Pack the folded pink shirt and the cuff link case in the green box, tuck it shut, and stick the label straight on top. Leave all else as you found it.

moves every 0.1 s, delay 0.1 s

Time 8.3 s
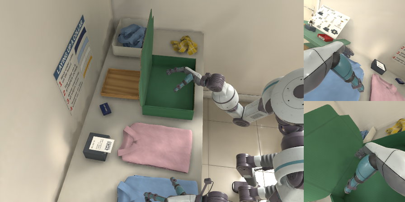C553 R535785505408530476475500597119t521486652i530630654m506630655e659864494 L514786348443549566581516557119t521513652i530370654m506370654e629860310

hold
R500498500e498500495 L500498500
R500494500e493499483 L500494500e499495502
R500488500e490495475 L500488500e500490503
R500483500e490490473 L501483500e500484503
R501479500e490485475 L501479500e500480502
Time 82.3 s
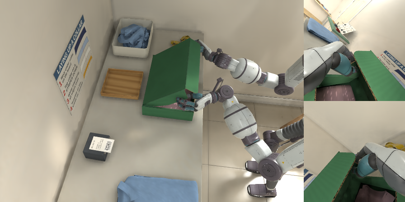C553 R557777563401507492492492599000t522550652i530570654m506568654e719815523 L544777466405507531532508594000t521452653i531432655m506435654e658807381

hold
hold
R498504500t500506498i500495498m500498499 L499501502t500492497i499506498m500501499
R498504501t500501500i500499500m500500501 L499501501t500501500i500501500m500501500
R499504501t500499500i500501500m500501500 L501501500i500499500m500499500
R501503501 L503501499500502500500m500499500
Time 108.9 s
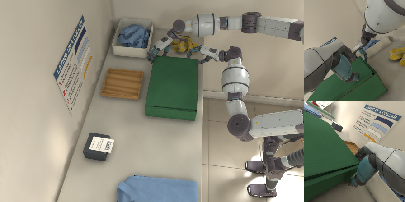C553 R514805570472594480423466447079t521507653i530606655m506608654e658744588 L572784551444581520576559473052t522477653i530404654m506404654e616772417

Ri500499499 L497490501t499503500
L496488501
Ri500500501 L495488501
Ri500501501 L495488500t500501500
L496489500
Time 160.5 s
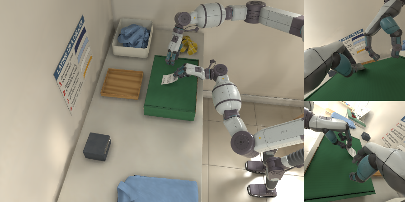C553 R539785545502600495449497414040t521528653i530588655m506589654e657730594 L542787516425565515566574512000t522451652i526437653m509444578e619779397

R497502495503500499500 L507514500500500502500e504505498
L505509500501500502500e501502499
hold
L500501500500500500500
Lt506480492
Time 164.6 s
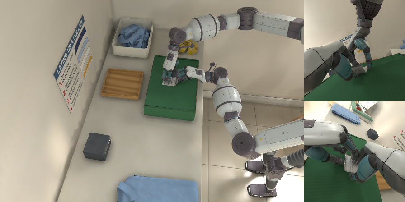C553 R535794523505600502449505414039t521528653i530586655m506589654e646734584 L542790516426566514568573512013t521467653i524421655m509445591e619779397

Ri500512501m500499501 L501501501498501489500t502495499m500500502
L501500501498500489500t502495499e496495503
Ri500513501 L501500501498500488500t501495499
L501500501498500488500t501495500
Rm500500501 L503500501498500488500
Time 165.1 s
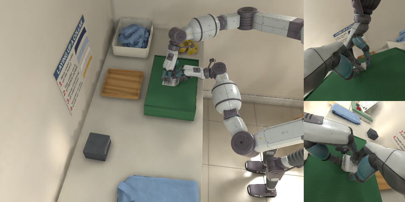C553 R534794523505600502450504414040t521528653i530589654m506588654e646734584 L543791516441580512580559510010t522464653i524421655m509445593e618778399

L503499500499501490500
L503499500499501491500t500501500i499497500
L503499500499500492500t500504500i499496500
R499501500500500500500i500509501m500501501 L499501500500500501500t499506499
Lt499506499
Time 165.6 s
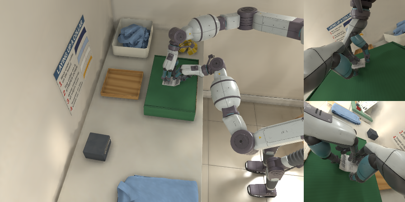C553 R534794523505600502450504414041t521528653i530591655m506587654e647734584 L544792515453588510588546509010t523463653i523419655m509445593e618778400

Ri500503501 Lt499505500
Ri500496500 L500499500t499504500
Ri500494500
Ri500493499
Ri500494499m500502500 Lt500499500
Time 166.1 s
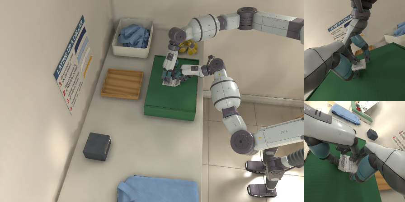C553 R534794523505600502450504414042t521528653i530593656m506588655e646734584 L544791516450586511586549509017t521469653i523418655m509445593e618778400

R501503501501500499500 Li500499500
R501506502502500498500
R501507502502501498500 L501501500
R501507502502501498500 L503501500i500499500
Rm499500501 L505501500
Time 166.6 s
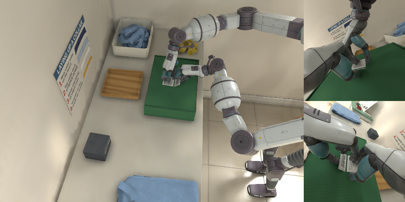C553 R534794523505600504449506414041t521528653i530588655m506589654e646733584 L544791515450586511587549509016t521468653i523417655m509445593e618778399

R501507502 L507500499
L507500499
Rm500499501 L507499499
L505499500
L502500500e498498499
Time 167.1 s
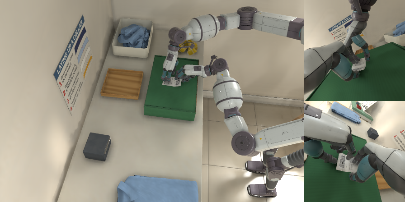C553 R534794523505600504449506414040t521528653i530588655m505589654e646733584 L548791515450586511587549509017t521468653i523416655m509445593e619779399

hold
Rm500498501
hold
Rm500498502
hold
L499501502
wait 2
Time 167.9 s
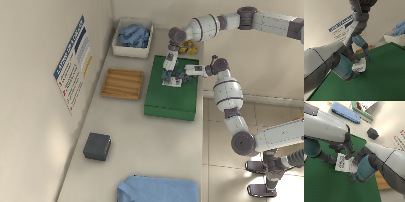C553 R534794523505600504449506414040t521528653i530588655m506588655e646733584 L549791515450586511587549509017t521468653i523416655m509445593e619779399

hold
L503499498
Rm501500501 L508497495
L511495489
L510492484
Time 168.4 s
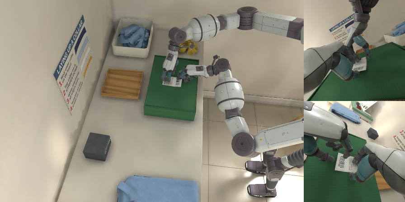C553 R534794523505600504449506414040t521528653i530588655m506588655e646733584 L552789512450586511587549509017t521468653i523416655m509445593e619780396

Rm500499500 L504490476500501500500e498498476
L498490470499502500500e496494468
Rm500499500 L491494467497506499500e495491459
L487498467495511499500e495487452
R501505502 L484501467493515499500e495483447
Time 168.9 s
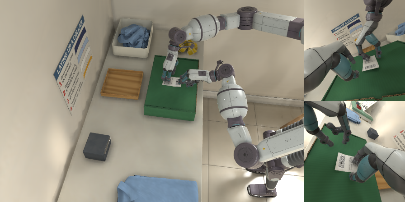C553 R534794523505600504449506414040t521528653i530588655m506588654e646733584 L550786497451586512587549499017t521468653i523416655m509445593e618776378

R501504502 L484503468493517499500e496480446
L486506472494515499500e498481453
R501504502 L489508478496512499500e500485464
L493512489498507499500e502494480
Rm499500501 L497516497e504502493
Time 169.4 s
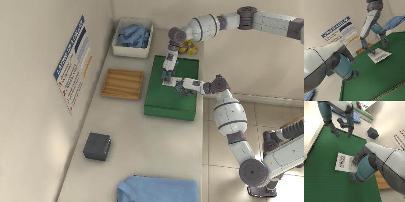C553 R534794523506600504449507414040t521528653i530588655m506588654e646733584 L544789484455588513585547475017t521468653i523416655m509445593e617769357

L499514501
L500510501
L500507500
hold
Lt501503501
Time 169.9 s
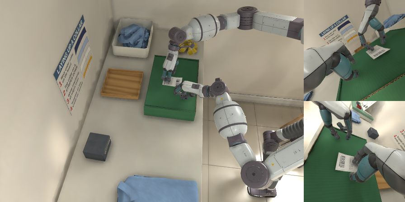C553 R535794523506600504449507414040t521528653i530588655m505588655e646733584 L545793484456588514585547475014t521465652i523416655m509445593e618770357

Rm501500501 Lt500504502
hold
R503504501 L498506500t501505502
R508505500 L498508499t501506501
R516505499
R523505498 Lt500508501
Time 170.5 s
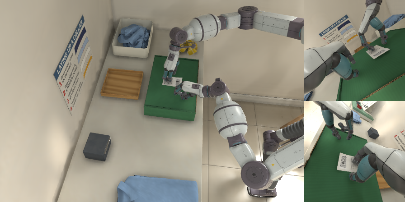C553 R538794523506600505449507414039t521528653i530588655m506587655e648733586 L545793484456589514585546475013t522464653i523416655m509445593e618770356

R527506498
R528506496 Lt500510502
R524506492m500502500 Lt499510502
R516506488m500503501 Lt499511502
R500506487
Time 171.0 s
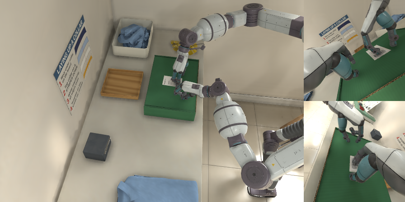C553 R550794519505600505449507414038t521528653i530587654m506586654e657733592 L545793484456588514585547475013t522464653i523416655m509445593e618770356

R485505491 Lt499512502
R475504496m500505501 Lt499513502
R469504502i500503501m500506502
R468505505i500504501m500506502 Lt499514502
R469505506m500506502 Lt499514502
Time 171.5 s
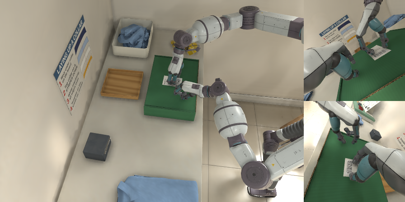C553 R539794517507600504449507414038t521528653i530587655m506587654e647734585 L545792484455588514585547475014t522465653i523416655m509445593e618770357

R476505512 Lt499515502
R484505518i500503500
R494506525m499505502 L498508500t498516502
R503506526
R514507520501500499500i500499500 Lt498517502
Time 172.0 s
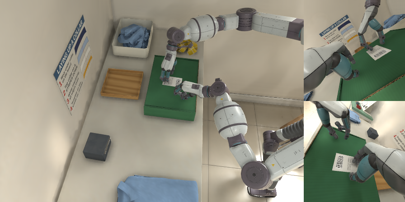C553 R533794526506600504449506414043t521528653i530590655m506593655e645734583 L544792484455588514585547475014t523466653i523416655m509445593e618770356

R523507510i500498500m499499501 Lt497517502
R528507501m500498501e521497518 Lt497517502
R530507498m501497501 Lt497517502
R529507497m501498501 Lt498518502
R526506497m501498501
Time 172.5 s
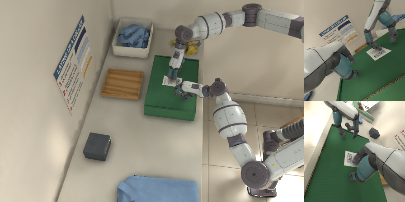C553 R547794527505600504449506414040t521528653i530588655m505589655e656733592 L544792484455588514585547475015t522466653i523416655m509445593e618770357

R519506498
R512506499
R506505500 Lt497518502
Rm501502501
Rm501503501 Lt497519501
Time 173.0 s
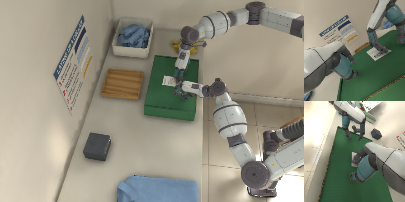C553 R552794526506600504449507414039t521528653i530588655m506587654e660732595 L544792484455588514585547475016t522467653i523416655m509445593e618770357

hold
L499508499
R501501501500501499500 L501504499
R501495503499501500500m500503502 L503497499t497519502
R502484506497502502500m500503501 L507485497499500501500e497494496
R503474509495504504500t500498500i500501500 L512474494500501502500t498514501i500498500e497490491
R506471515493506507500i500502500m499501499 L521466486502503507500t501497500e505491476
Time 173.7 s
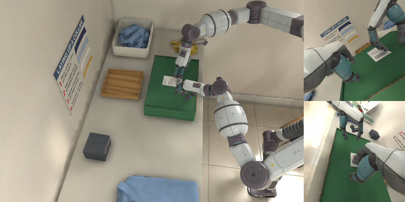C553 R553788528503600500446502416041t521528653i530588655m506590656e665730598 L547786483454588514584548474034t519485655i523416655m509445593e617768355

R509475520491508509500m499500499 L529466477504505511500t502489499i499496500e514494462
R512481525490509510500t500496500i500504500m500503499 L532469473504506512500t502488499e520495456
R512485528489510511500t500499500i500501500m500501499 L530472474504506512500t501492499e521494458
R512488530488510511500t500496500i500504500m500504500 L522480481503505509500t501496499
R513491531488510511500t500499500i500501500m500501500 L514490488502503505500
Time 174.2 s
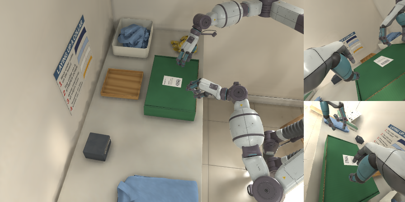C553 R558777540483597484435476428047t521524653i530592655m506592654e687727609 L561769471440576525570565470024t521473654i522412655m509445593e626765335

R513491530488510511500t500495500i500504500m500504500 L505495495501502503500
R513491529488509511500t500498500i500501500m500501500 L501499499
R511492525490508510500t500495500i500504500m500504500
R509493521492507509500t500494500i500506500m500506500
R506496515494505506500t500492500i500508500m500508500
